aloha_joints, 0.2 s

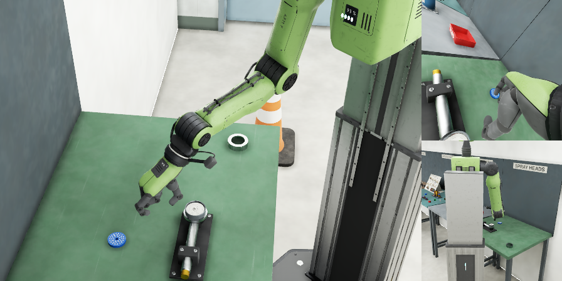R joints -2 10 92 -54 16, 476 -243 86, 1 -1 -100, 98 -22 1, 34, tips 16 13 110, 15 80 111, 6 43 74, -10 40 65. Torso joints 901. Camera 1124 596 1207, -53 -54 -65, -72 70 0
[-0.040, 0.178, 1.613, -0.940, 0.287, 0.35, 0.016, 0.013, 0.110, 0.015, 0.080, 0.111, 0.006, 0.043, 0.074, -0.010, 0.040, 0.065, 0.901]

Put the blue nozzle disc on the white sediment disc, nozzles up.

[0.102, 0.201, 1.411, -0.888, 0.322, 0.36, 0.015, 0.013, 0.110, 0.015, 0.080, 0.111, 0.006, 0.043, 0.074, -0.010, 0.040, 0.065, 0.901]
